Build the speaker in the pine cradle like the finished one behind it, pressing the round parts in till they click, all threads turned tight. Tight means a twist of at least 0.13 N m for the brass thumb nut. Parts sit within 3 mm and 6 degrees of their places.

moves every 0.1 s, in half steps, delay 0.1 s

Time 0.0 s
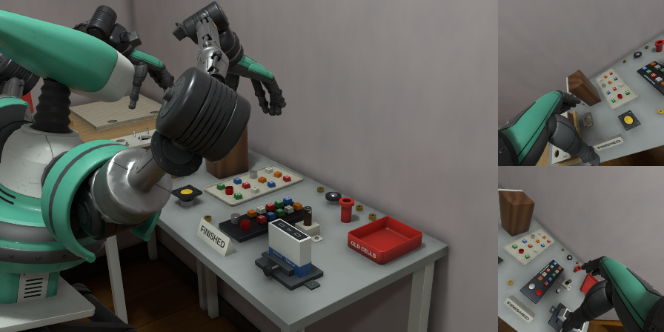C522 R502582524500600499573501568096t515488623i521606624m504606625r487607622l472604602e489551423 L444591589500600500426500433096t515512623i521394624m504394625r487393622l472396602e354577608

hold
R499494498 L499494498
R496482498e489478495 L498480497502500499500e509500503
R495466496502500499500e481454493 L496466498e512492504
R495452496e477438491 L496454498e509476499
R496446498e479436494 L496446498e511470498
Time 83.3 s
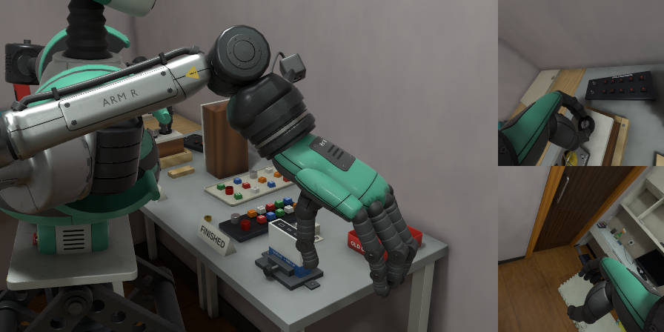C522 R526573369500600500591500459060t515509624i521584625m504584625r488585622l473587609e424544354 L438632660500600500490500401023t516471623i523434625m506431625r491459558l479460553e375565576

Lt500495499r499499500
Lt500499500i500499500m500502499r500500501l500500501
Lt500507501i500493501m500496500r500500504
Lt499512501i500489501m500493500r500501504l500501505
L500498500t499513501i501489501m500492501l500501504
L500484500m500495500r500500502
L500472500t500503500r500500502l500500502
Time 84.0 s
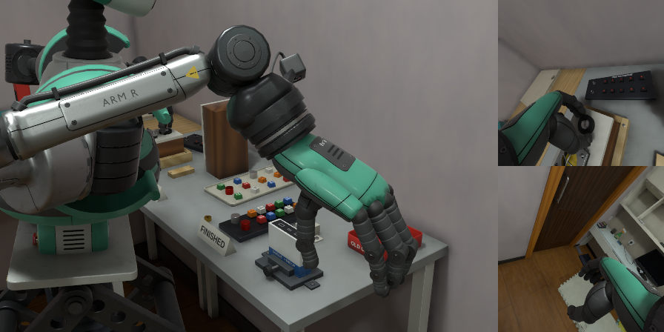C522 R526573369500600500591500459060t515509624i521584625m504584625r488585622l473587609e424544354 L438632660500600500490500401043t515482625i524424626m506424626r490460562l478461557e375565576

L500468500r500500502
L500474500r500500502l501500502
L500484500i500501500r500500502
hold
hold
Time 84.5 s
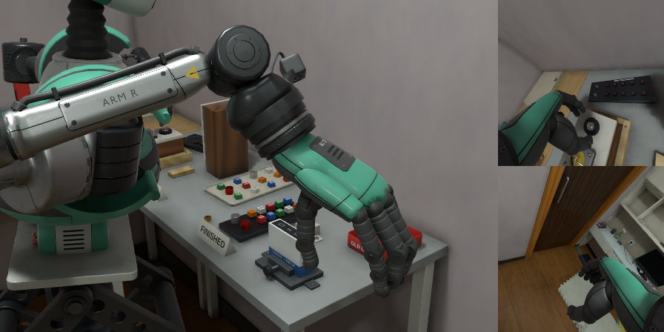C522 R526573369500600500591500459060t515509624i521584625m504584625r488585622l473587609e424544354 L438626660500600500490500401045t515483624i524423626m506423625r490459565l479461559e374564575

hold
L502470499500510500500t500495500i500505500m500505500
L504438495500524500500
L513416479500540500500m500505500e483500482
L524412460500554500500t500496499i499504499m500501499
L540432437500560500500t500499500i500501500m500501500
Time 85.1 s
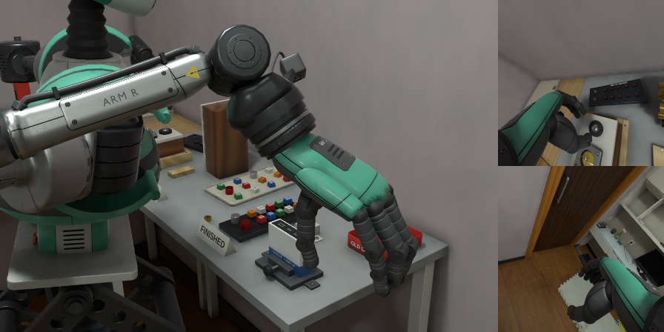C522 R526573369500600500591500459060t515509624i521584625m504584625r488585622l473587609e424544354 L439615658500600500474500404036t515479624i524428626m506428625r490459566l479461559e372563573

L553460417500560500500
L560482407500558500500i500499500e485508481
L563494403499556498500e492512488
L563500403499554498500e494512492
L563502403499554498500e503510501
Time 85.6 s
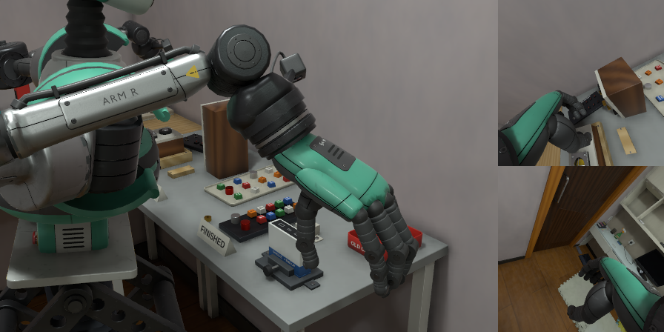C522 R526573369500600500591500459060t515509624i521584625m504584625r488585622l473587609e424543354 L453604637500600501428500431034t515478624i524429625m506429625r490459566l479461559e368564568

L563502403497554499500e503508505
L563500403497554499500e512506514
L563500403498554501500e516508521
L563502403500554500500
L561502404499554498500
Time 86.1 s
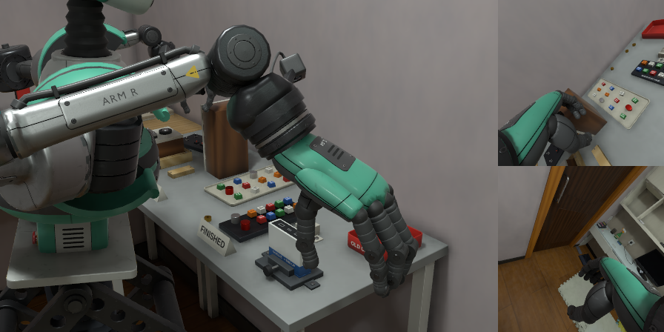C522 R526573369500600500591500459060t515509624i521584625m504584625r488585622l473587609e424543354 L469605611500600501404500473034t515478624i524429625m506429625r490459566l479461559e369566570

L561500404497554499500
L561500404497552499500e543496543
L561500404498552501500e555500550
L561500404500554500500
L561498404499554498500
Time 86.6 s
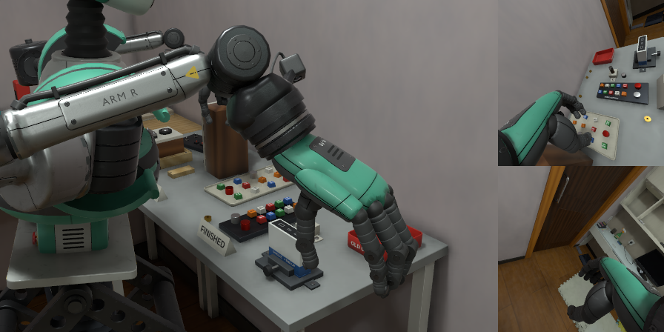C522 R526573369500600500591500459060t515509624i521584625m504584625r488585622l473587609e424543354 L486605585499600500403499522034t515478624i524429625m506429625r490459566l479461559e380565581

L559500405499552498500
L560500407499552498500
L562500406500552500500
L562500406498552501500
L560500407497554499500
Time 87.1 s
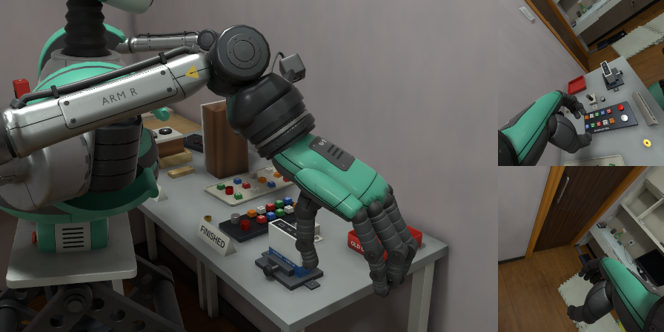C522 R526573369500600500591500459060t515509624i521584625m504584625r488585622l473587609e424543354 L502605559500600501425499566034t515478624i524429625m506429625r490459566l479461559e404560594

L560502407499554498500
L558516411499558498500e637480500
L553538417499564498500
L541566439499566498500
L527592461499564498500
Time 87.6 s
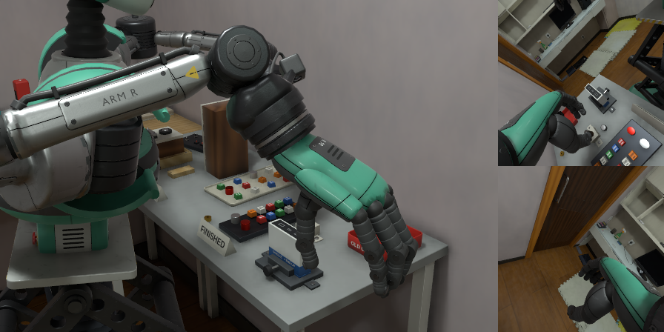C522 R526573369500600500591500459060t515509624i521584625m504584625r488585622l473587609e424544354 L518609535500600500470500595034t515478624i524429625m506429625r490459566l479461559e439555597

L512606482499558498500
L502608496499552498500
L498600501499544498500e548534475
L500586500502534499500
L501568502502520499500
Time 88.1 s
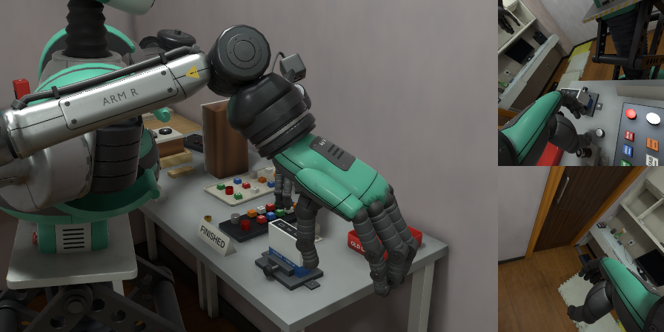C522 R526573369500600500591500459060t515509624i521584625m504584625r488585622l473587609e424543354 L522636529499600499521501598034t515478624i524429625m506429625r490459566l479461559e459564590

L498552501
L500526500
L500508500
hold
hold
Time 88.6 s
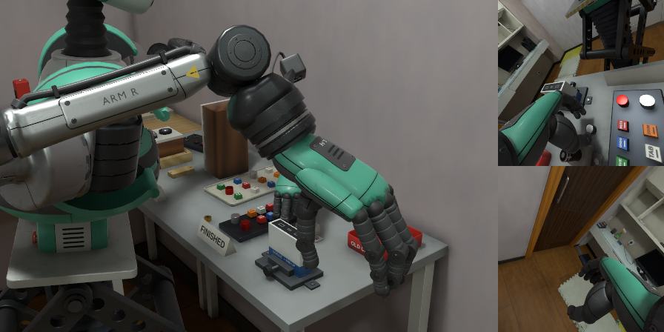C522 R526573369500600500591500459060t515509624i521584625m504584625r488585622l473587609e424543354 L522647529500600500529500596034t515478624i524429625m506429625r490459566l479461559e463569587

L503514505
L508530509
L507536507
L502530503t500497500i500503500m500503500
L501516502t500495500i500505500m500505500
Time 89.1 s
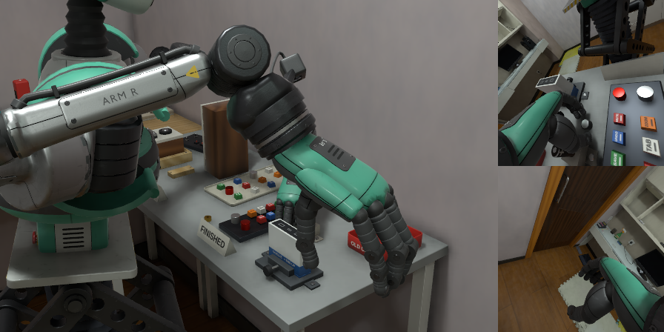C522 R526573369500600500591500459060t515509624i521584625m504584625r488585622l473587609e424543354 L523653530500600500529500596034t515478624i524429625m506429625r490459566l479461559e464571586

L500504500500502500500t500495500i500505500
Lt500495500i500505500m500505500
L500500500500500500500t500495500i500505500m500505500
L500500500t500496500i500505500m500505500
Lt500496500i500505500m500505500
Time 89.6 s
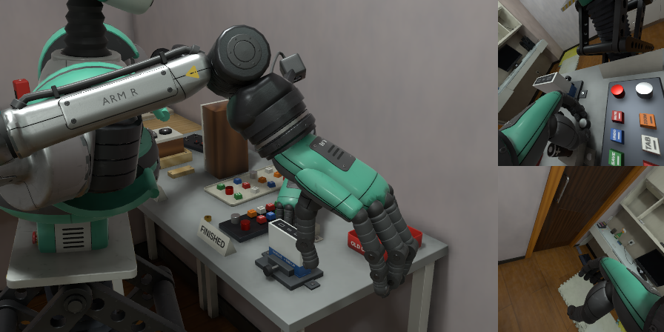C522 R526573369500600500591500459060t515509624i521584625m504584625r488585622l473587609e424543354 L523655531500600500530500595019t515470625i524437625m506436625r490459566l479461559e465572585

Lt500500499i500505500m500505500
Lt500496499i500501499m500501499
Lt501490497i499503498m500502498r500500499l500500499
Lt501485496i499504498m500503498r500500497l500500497
Lm499505498
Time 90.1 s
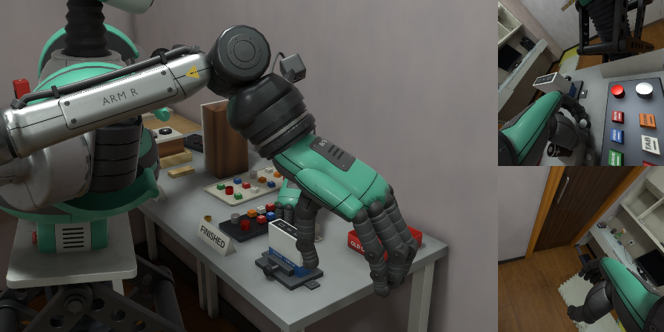C522 R526573369500600500591500459060t515509624i521584625m504584625r488585622l473587609e424543354 L523655531500600500530500595015t515469624i524439625m507438625r490459565l479461559e465572585

Li499506499r500500497
Lt501489497r500500497l501499498
L500498500i499507498m500506498l501499498
L500490500r500500497l501499498
L500480500l500500498e498484504
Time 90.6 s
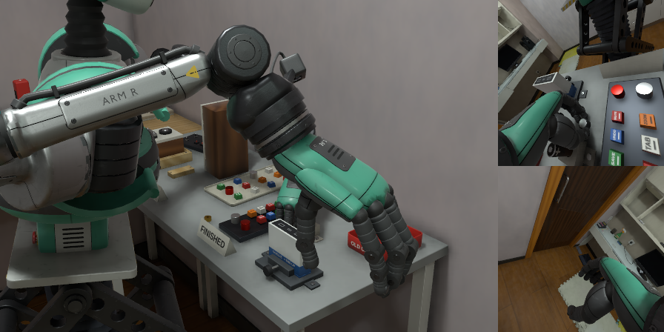C522 R526573369500600500591500459060t515509624i521584625m504584625r488585622l473587609e424543354 L523654531500600500530500595014t515468624i524439626m506439625r490459561l479460555e465572585

L500466500i499506498r500499497l500500498
L500458500
L497458499r500499498l500499498
L500464500
L500478500
